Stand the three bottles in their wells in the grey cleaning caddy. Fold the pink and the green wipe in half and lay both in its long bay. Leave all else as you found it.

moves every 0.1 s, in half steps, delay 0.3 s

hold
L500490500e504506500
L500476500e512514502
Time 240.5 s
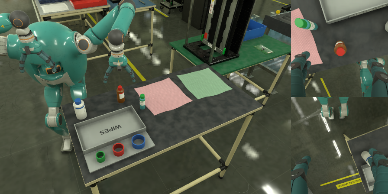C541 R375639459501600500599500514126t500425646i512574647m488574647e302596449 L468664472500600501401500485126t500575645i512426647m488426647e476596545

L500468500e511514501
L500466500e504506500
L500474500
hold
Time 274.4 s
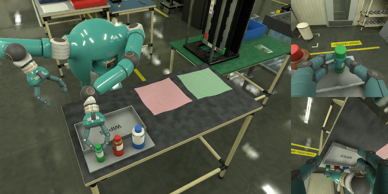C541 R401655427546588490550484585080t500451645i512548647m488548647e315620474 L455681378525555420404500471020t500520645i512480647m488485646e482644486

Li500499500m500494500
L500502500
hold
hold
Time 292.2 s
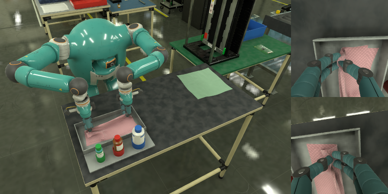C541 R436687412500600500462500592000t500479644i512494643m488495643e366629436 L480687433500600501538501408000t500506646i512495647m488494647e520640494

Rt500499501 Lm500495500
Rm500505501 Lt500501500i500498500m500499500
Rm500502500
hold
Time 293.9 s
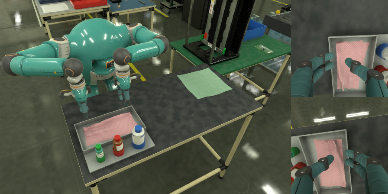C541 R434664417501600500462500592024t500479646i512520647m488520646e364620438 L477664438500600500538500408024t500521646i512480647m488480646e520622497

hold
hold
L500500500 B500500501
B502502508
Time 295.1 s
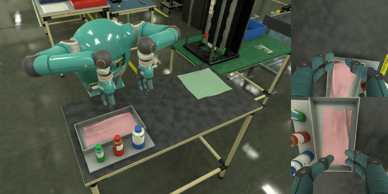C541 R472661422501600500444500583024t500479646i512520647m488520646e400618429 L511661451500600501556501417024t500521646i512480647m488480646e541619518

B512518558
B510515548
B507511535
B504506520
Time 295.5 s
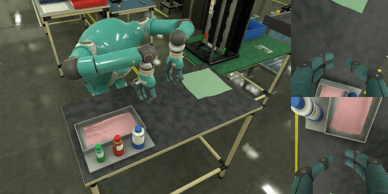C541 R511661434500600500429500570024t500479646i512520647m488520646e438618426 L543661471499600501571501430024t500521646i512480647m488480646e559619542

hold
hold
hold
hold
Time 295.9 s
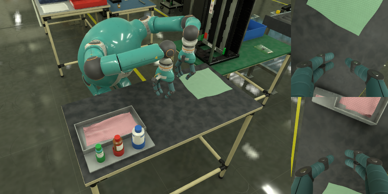C541 R524661441500600500424500565024t500479646i512520647m488520646e452618428 L553661479499600500576501435024t500521646i512480647m488480646e564619551

hold
R512506515500504500500t500493500i500508500m500508500 L517506511500504500500t500508500i500493500m500492500
R528512537500508500500t500484500i500516500m500516500 L537512524500508500500t500516500i500484500m500484500
R550520565500514500500t500477500i500523500m500523500 L565522544500514500500t500523500i500477500m500477500
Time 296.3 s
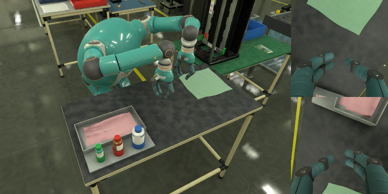C541 R523661440500600500424500565024t500479646i512520647m488520646e451618427 L552661479500600501576501435024t500521646i512480647m488480646e564619551

R564528584500518500500t500478500i500522500m500522500 L586528559500518500500t500521500i500478500m500478500
R573532597500520500500e589500538 L598534568500520500500
R576534601500522500500e595502548 L603534570500522500500
R577532602500522500500e593504556 L603534570502522501500
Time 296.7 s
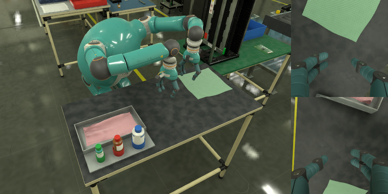C541 R532665453500600500430500572066t500458646i512540647m488540647e462619431 L565665487500600501569501428066t500542646i512459647m488459647e571622560

R576534601502522501500e592512562 L604536569502522501500m500499500
R575532603502522501500e589510572 L604534569500522500500
R576534604501522498500e587516580 L605534571500522500500
R577532602501522498500e582518589 L603534570501522498500
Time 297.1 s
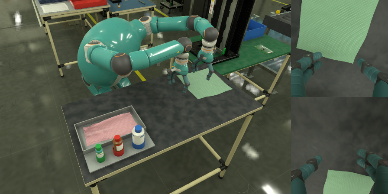C541 R549672474499600500443499582080t500451646i512548647m488548647e483620442 L587672502499600501557502418079t500549646i512452647m488452647e578627574

R573534597500522500500e572518595 L598536568501522498500
R561538582500518500500e555522584 L582538555501520498500
R546542563501514498500e542528565 L562542542500516500500
R527544535501508498500e524528535 L535542523
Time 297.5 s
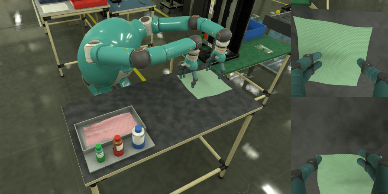C541 R566679496499600501458499591080t500451646i512548647m488548647e501623461 L609680516499600501543502410080t500549646i512452647m488452647e581631584

R512544515e510522515 L515544510
R503526504 L504526502
R500510500 L500510500
hold
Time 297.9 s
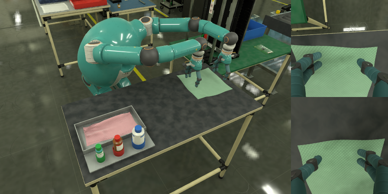C541 R573688505499600501464499593080t500451646i512548647m488548647e507629471 L618689522499600501536502407080t500549646i512452647m488452647e582636586

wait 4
L499498497
hold
hold
hold
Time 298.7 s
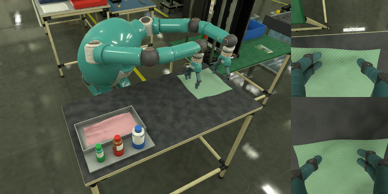C541 R573689505499600501464499593080t500451646i512548647m488548647e507629471 L618690522499600501536502407080t500549646i512452647m488452647e582636586

R499504502 L499504502
R498508504 L496510503
R498514504 L495514504
R498514504 L498514504
R499514502 L498514504
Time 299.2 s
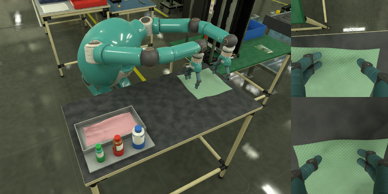C541 R573690505499600501464499593080t500451646i512548647m488548647e507630470 L618691522499600501536502407080t500549646i512452647m488452647e582637587

R499510502 L499512502
R499508502 L500508500501500498500
R500508500 L500506500
R500508500 L500506500
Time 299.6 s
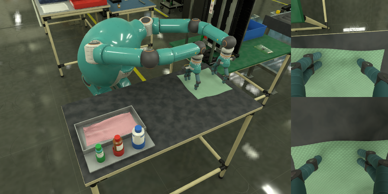C541 R573693505499600501464499593080t500451646i512548647m488548647e507631470 L617694523499600501536502407080t500549646i512452647m488452647e582638588

R500506500 L500506500
R500506500 L500506500
L500506500
R500506500
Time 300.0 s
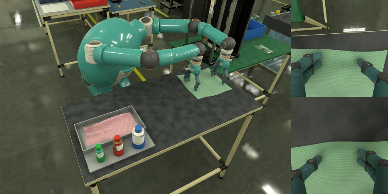C541 R573694505499600501464499593080t500451646i512548647m488548647e507632470 L617695523500600502536502407080t500549646i512452647m488452647e582638588

L500508500
Rt500501500
Lt500501500
hold
R501506498t500505500i500495500m500495500 L501506498t500495500i500505500m500505500
R502506496500500500500 L502506496t500496500
R501506494 L503506495t500496500
R502506492i500495500m500495500 L503506495t500496500i500505500m500505500
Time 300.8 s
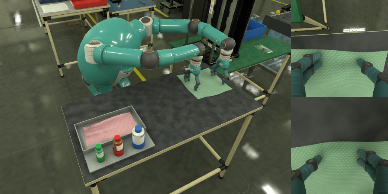C541 R573694505500600501464499593080t500451646i512548647m488548647e507632470 L617695523500600502536501407080t500549646i512452647m488452647e582638588

R505506491t500504500i500495500m500495500 L504506493i500505500m500505500
R505506491t500499500i500495500m500495500 L504506493502500501500t500497500i500505500m500505500
R503506490i500495500m500495500 L504506493t500495500i500505500m500505500
R503506490i500495500m500495500 L504506493t500495500i500505500m500505500
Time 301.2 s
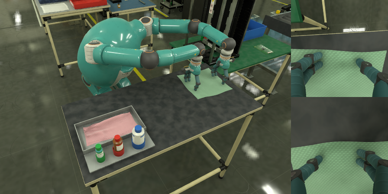C541 R573694505500600501464499593074t500454645i512545647m488544646e507632470 L618695522500600502536501407073t500545645i512455647m488455646e582639586

R504506488i500495500m500495500 L504506493t500495500i500505500m500505500
R504506488i500495500m500495500 L504506493t500495500i500505500m500505500
R504506488i500495500m500495500 L504506493t500495500i500505500m500505500
R504506488i500495500m500495500 L504506493t500495500i500505500m500505500
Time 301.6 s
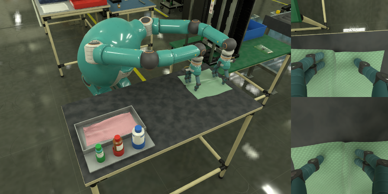C541 R573694504500600501464499593069t500455645i512542647m488541647e507632470 L618695520500600502536502407063t500540645i512459647m488460646e582639584

R504506488i500495500m500495500 L504506493t500496500i500505500m500505500
R504506488i500495500m500495500 L504506493t500496500i500505500m500505500
R505506487i500495500m500495500 L504506493t500496501i500505500m500505500
R505506487i500495500m500499500 L504506493502500501500t500496501i500505500m500505500
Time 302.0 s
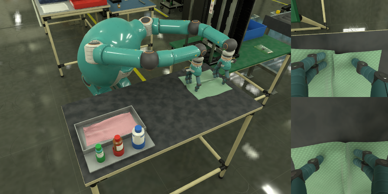C541 R574694502500600501463499593066t500455645i512539647m488538647e507633469 L619695519500600502536502407054t500535645i512462647m488464647e581639582

R504506488500500500500i500495500 L504506493t500496501i500505500m500505500
R504506488i500495500m500501500 L503508495t500495500i500505500m500505500
R505506487i500495500 L503508495t500495500i500505500m500505500
R505506487i500495500 L503506495t500495500i500505500m500505500
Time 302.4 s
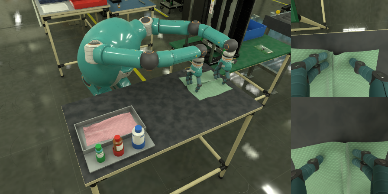C541 R574694501500600501463499593065t500455645i512536647m488537647e507633469 L619695518500600502536502407044t500529645i512467647m488469647e581639580

R504506488502502501500 L504506493t500495500i500505500m500505500
R504506488 L504508493504500502500t500495500i500505500m500505500
R504506488i500494500 L503506495t500496500i500505500m500505500
R504506488i500494500 L503506495t500496501i500506500m500505500
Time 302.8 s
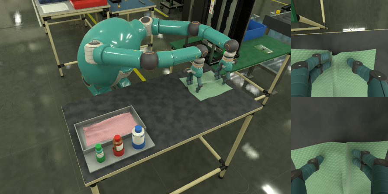C541 R575694500500600502463498593064t500455645i512535647m488537647e507633469 L620695516500600502536502407034t500524645i512472647m488475647e581639578

R504506488501500503500i500494500 L503506495t500496501i500505500m500505500
R505506487504500502500i500494500 L503506495504500502500t500496501i500506500m500505500
R504506488i500494500 L503508495t500495500i500506500m500505500
R504506488i500494500 L503508495504500502500t500495500i500506500m500505500
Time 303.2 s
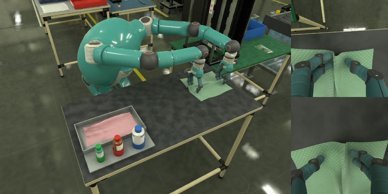C541 R575694499500600502464498593059t500457645i512529647m488537647e507633469 L621695515499600503536503407023t500519645i512477647m488480647e580639575

R504506488502500501500i500494500 L503508495t500495500i500506500m500506500
R504506488i500494500 L503506495t500495500i500506500m500506500
R504506488i500494500 L502506496t500495500i500506500m500506500
Ri500494500 Lt500495500i500506500m500506500
